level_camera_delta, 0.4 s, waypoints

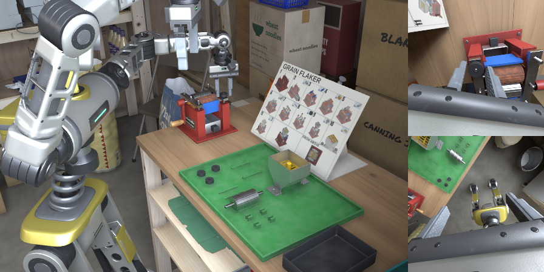R -50 311 968, 0 100 0, -18 0 -98, 110. L 45 655 1556, 0 100 0, -99 0 -14, 37. Base. Camera 817, -2 48 88, 100 5 0

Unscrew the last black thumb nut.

R499501501 L500501500501612500500 B500500500
